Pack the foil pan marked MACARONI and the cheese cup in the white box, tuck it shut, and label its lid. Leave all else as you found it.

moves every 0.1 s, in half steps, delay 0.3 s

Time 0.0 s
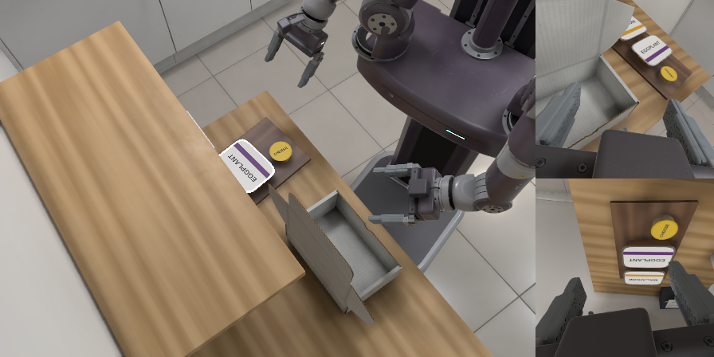C563 R498744443458586471574514435094e543629453 L544744360415549521517488598094e597647352

hold
R501498501 B500501494
B502503480
L503498500 B503505462
B504507449
B504508444
R501500499 B504508448
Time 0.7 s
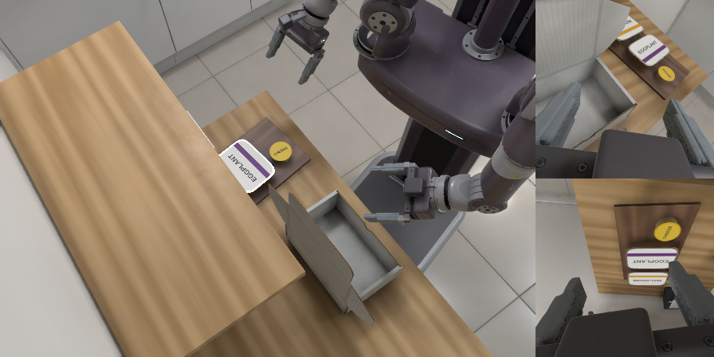C563 R499744446457586472571514431094e544629454 L542744362416549524521488597094e596647351

B503506460
B502503478
hold
hold
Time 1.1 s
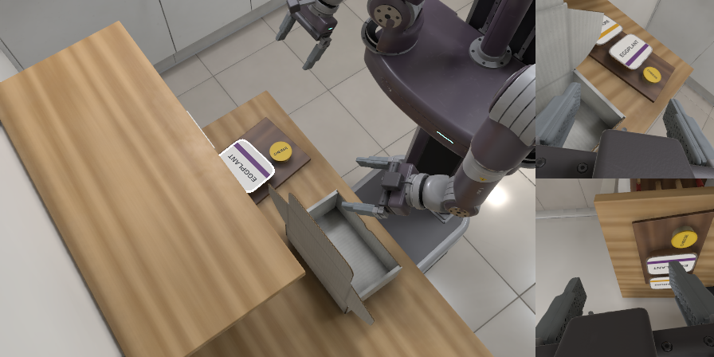C563 R504744458453586480560514421094e550629459 L533744368421549537536488593094e584647350

hold
hold
hold
R496502496501494499500 L497500500500498500500
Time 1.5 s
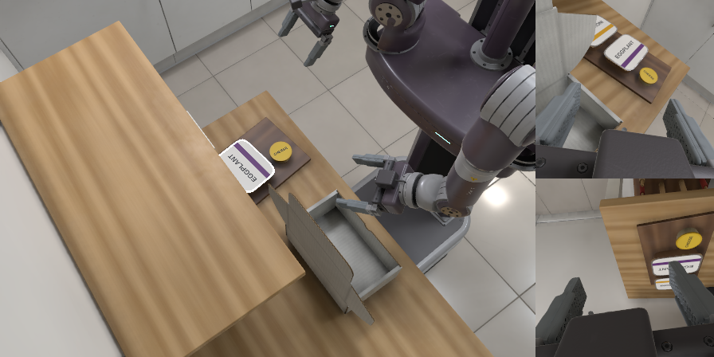C563 R504744460452586481558514420094e551629460 L531744369422549539538488592094e582647349

R489506495506486497500 L492502500500496500500
R479512491508476494500 L486506500501494499500
R470516488513466493500 L480508501503492497500
R463520484515456492500 L473510502501488496500
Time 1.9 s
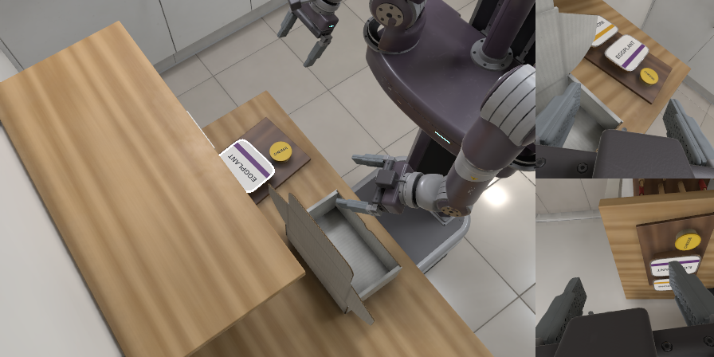C563 R504745460454586480561515422094e550629461 L531744369421549538537488592094e581647350

R457522481518450492500 L470512502500486497500
R456522480521448492500 L470512505500486497500
R457520479522448494500 L471512508503486497500
R457518479524448498500 L473512511503486497500
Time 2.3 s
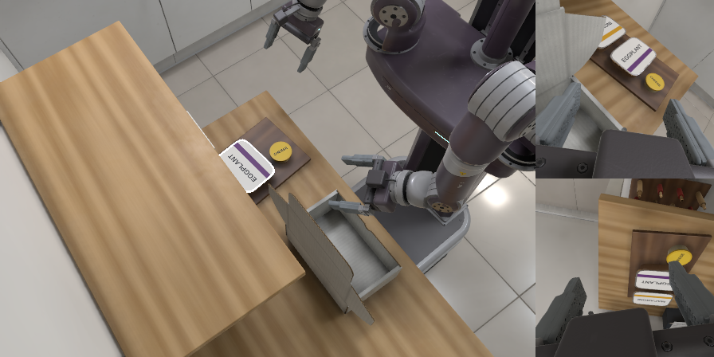C563 R496749456465591478581518444094e541631462 L526746369420550533530486594094e578648352

R456518477524450501500 L475514512501486496500
R457516476524450504500 L473512513501484496500
R458514477524450504500 L474512516503484497500
R457512476524450506500 L475514518503484497500
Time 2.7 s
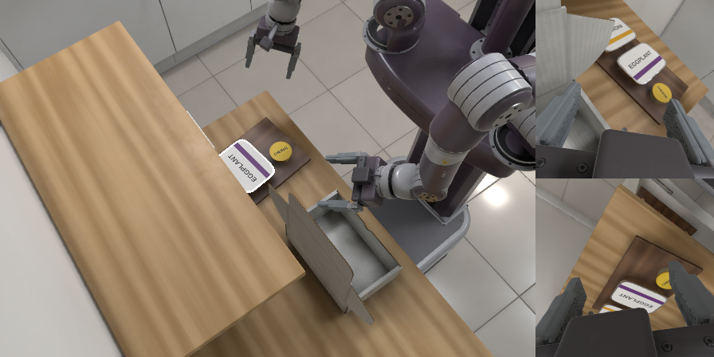C563 R486754451477596483596521483094e526634459 L519750371418552525519484597094e573651358

R457512473524450509500 L475516518501484496500
R458510471524452512500 L474516519501484496500
R458510471524452512500 L475514521501484496500
R457508467524450515500 L475514521501482496500
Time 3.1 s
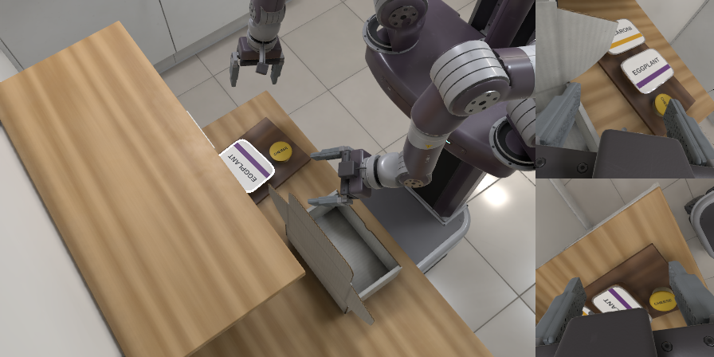C563 R476758446478597493594523525094e515637452 L513753375417554516507482598094e568653366

R458510466522450518460 L474518519503482494460
R459508464519450518460 L472518521503482494460
R459508462518450519460 L472518518501480493460
R459510462516450521460 L469520515501480493460
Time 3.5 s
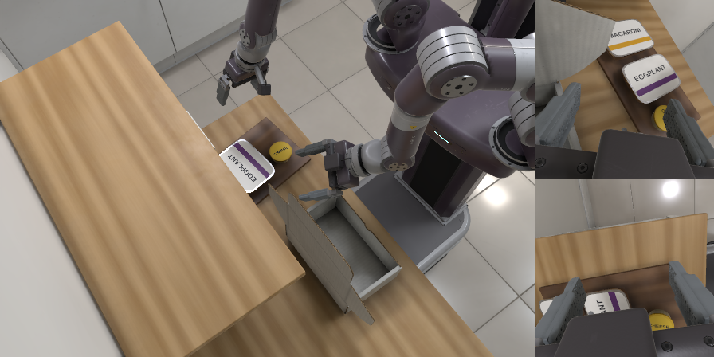C563 R466762439469595502575523562092e510641444 L506757379418557505493481598093e564655375

R459512459515450519460 L469520512500480494460
R462512456512448519486 L468522508500480494500
R463514454510448521500 L465522505501478493500
R466514454508448521500 L462522500500478492500
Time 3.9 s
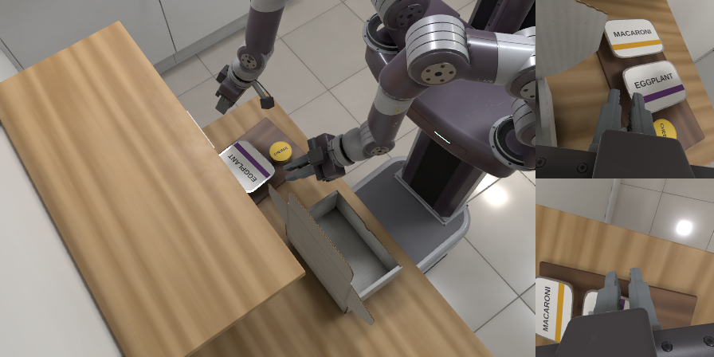C563 R457765431456590500543521588000e509648439 L499762383421561494478480596000e560659384

R469516454505448518500 L460524493500478492500
R469518451502446518500 L456526486500478492500
R470522453502446518500 L451528476498478493500
R473524453500446517500 L448528465498476493500
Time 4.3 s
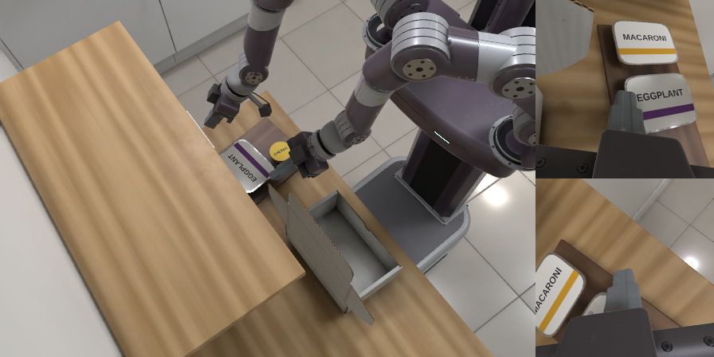C563 R448768420445582487502517599000e507656436 L490768383427566481461482590000e556663390

R476526453498446514500 L445526453498476493500
R479526458497450511500 L448524451498480493500
R483522465497458509500 L455522455497482494500
R491514478497470506500 L468514464497486497500
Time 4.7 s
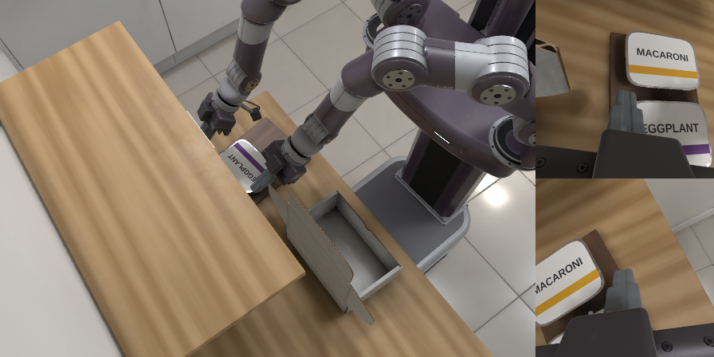C563 R442773411444576469466513593000e502665437 L480773378434569470447485583000e549671391

R495508487497482503500 L481506476499492499500
R498502496497492503500 L494502486
L501500493
hold
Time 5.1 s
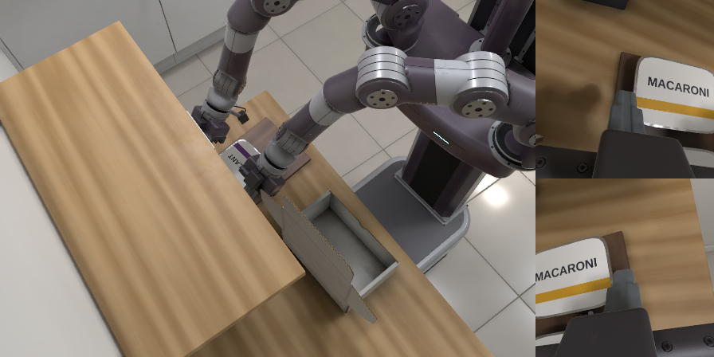C563 R438778402452572450436510576000e495673438 L469779369443572461435489575000e543680388

hold
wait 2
R503496500 L503496500
R506496500 L506494500
hold
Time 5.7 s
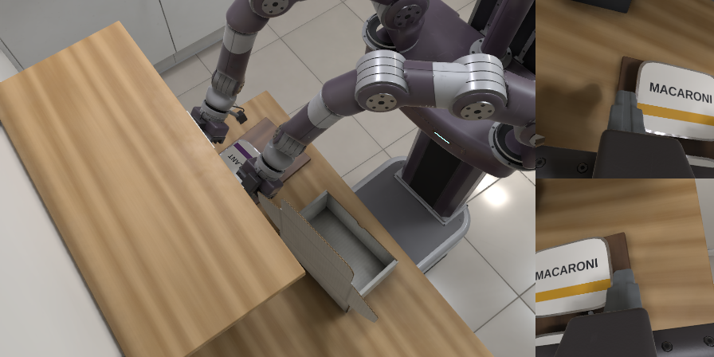C563 R437779402453571448435511575000e494675439 L468779368443572460434489575000e543682387

R503496500
hold
hold
R500502497 L500508500
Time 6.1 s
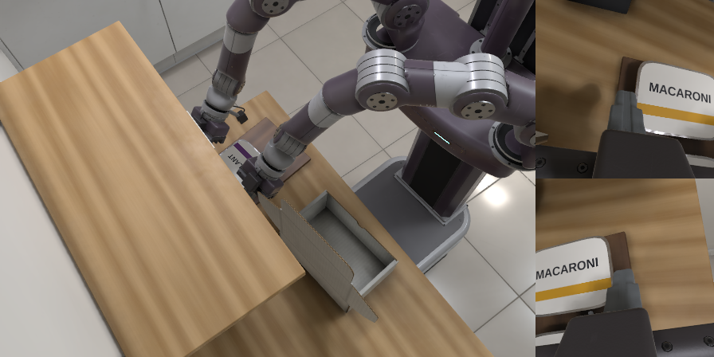C563 R438779402453571448435511575000e494674439 L468779368443572460435489575000e543681387

R497508492 L499520501
R492516485 L494530500
R488522481 L489536497
R485526478 L480528489
R485524478 L475518482
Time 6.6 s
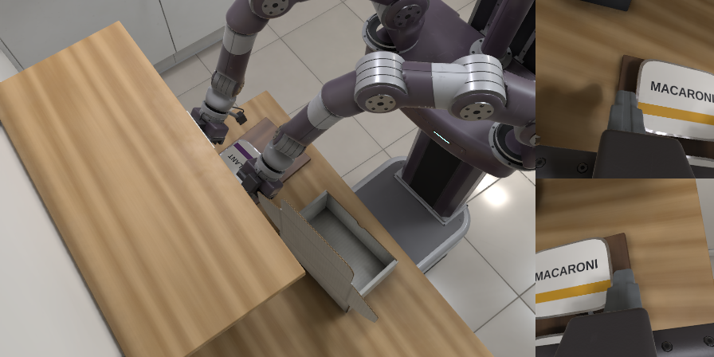C563 R437780401453571448435511575000e494675438 L468781368443572460434489575000e542684387

R492518479 L476508485500500500500
R499510480 L481500493
R505502486 L487496502
R511500488 L492498506
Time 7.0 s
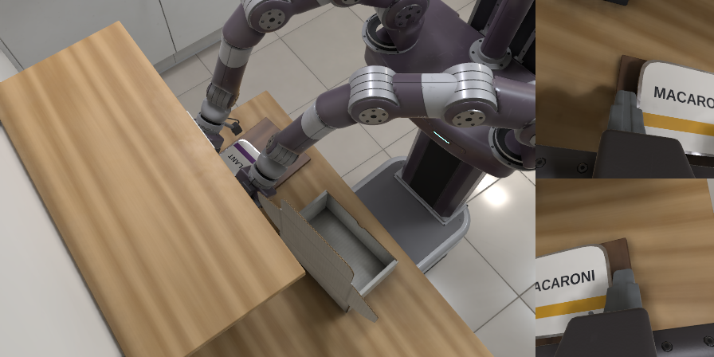C563 R434785397453572448435511575000e492682435 L464787366443572460434489575000e540692386

R511498491 L495498509
R510498493500498500500 L497496509
R507494496 L496492510
R504486501 L496486513
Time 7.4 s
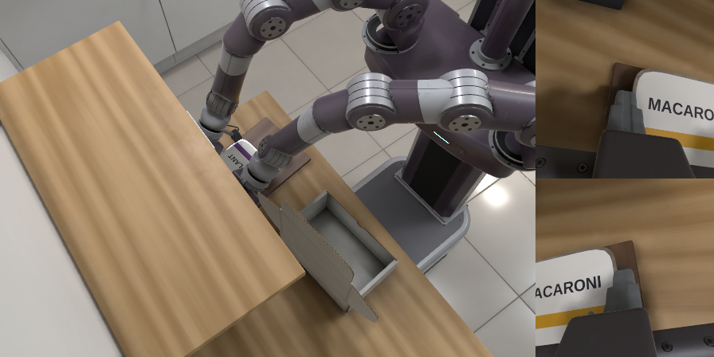C563 R433787394452571449435511575000e492684433 L460788365443572460434490575000e539695386

R503472511 L494470521500500503500
R503462523 L495458531
R512456536 L506450547
R523452546 L516448556
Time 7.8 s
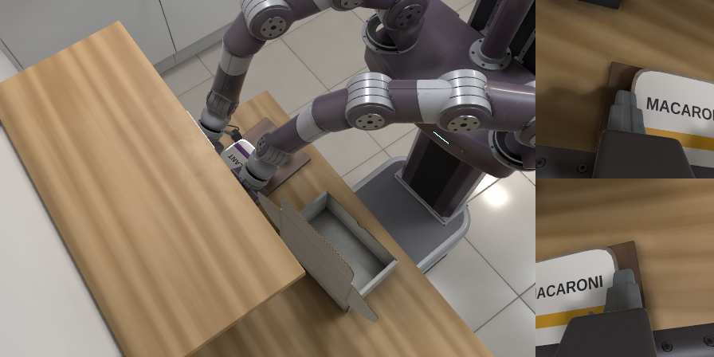C563 R433786394453572449434510575000e492683433 L459788367444572460434490574000e539695386

R540452548 L533448559
R558456544 L550452552
R574460529 L565456539
R584464516 L576462525
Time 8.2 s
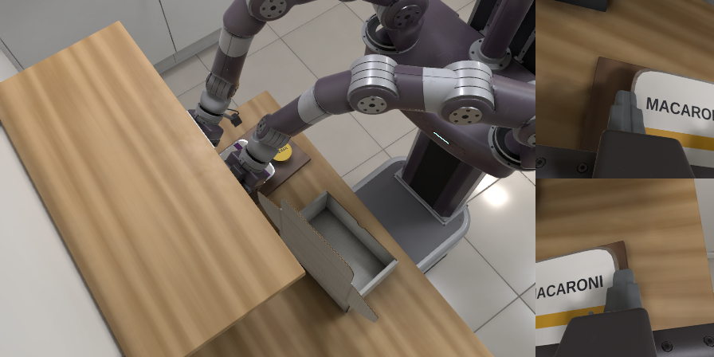C563 R434778402452571449434510575000e493674439 L460779375443572459434490574000e541687392

R589470499 L582468509500500500500
R590476486 L583472496
R587480478499500499500 L577476488
R577484477 L569480483
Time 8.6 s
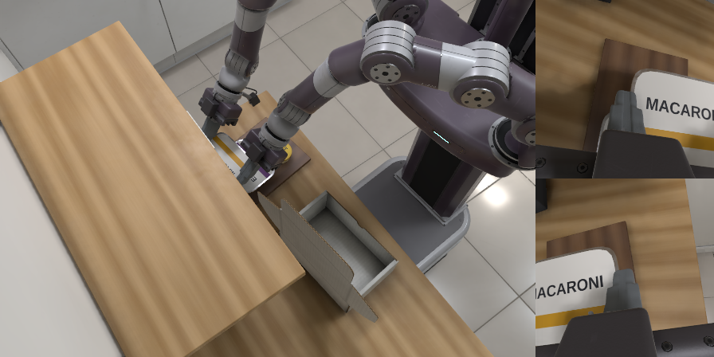C563 R446770409452571449434510575000e500663444 L471771382443571459434490575000e547673397

R559488479 L549486486
R539492485 L532490492
R522496491
L503496503
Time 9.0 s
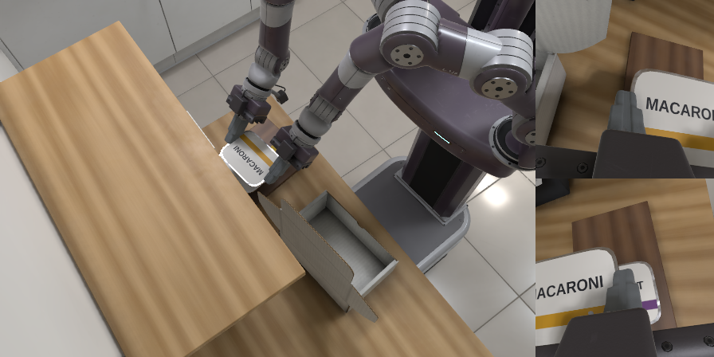C563 R465765407452571449435510575000e509656440 L490766380443572459434491575000e553662396

hold
hold
R518496490 L510492498500502503500
R531494482 L520492491
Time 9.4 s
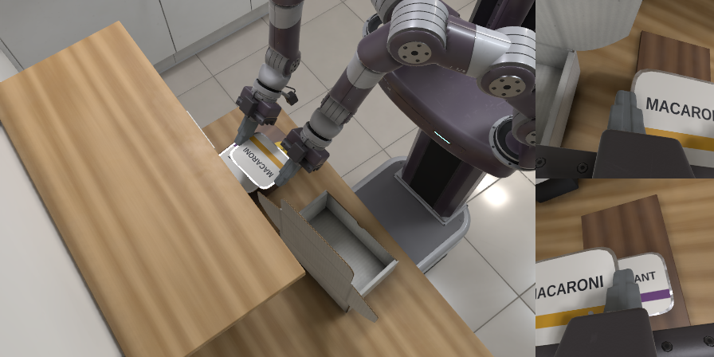C563 R469764405452571449435510575000e511655439 L495765378444572459434491575000e555660396

R546492472 L535490481
R561490462 L549488472
R569490453500500500500 L560488463
R574490448 L564488459
